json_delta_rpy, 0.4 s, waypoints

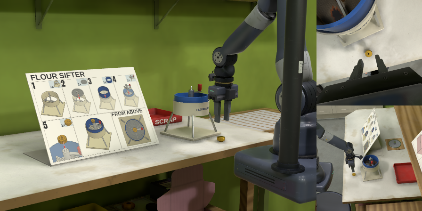R 369 58 87, 6 -3 -100, 19 -98 4, 37. Base. Camera -968 1071 408, 86 -48 -16, -49 -87 1

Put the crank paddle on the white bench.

{"arm": {"position": {"x": 32.3, "y": 8.2, "z": 81.0}, "rotation": {"roll": -0.3, "pitch": -7.5, "yaw": -24.4}}}
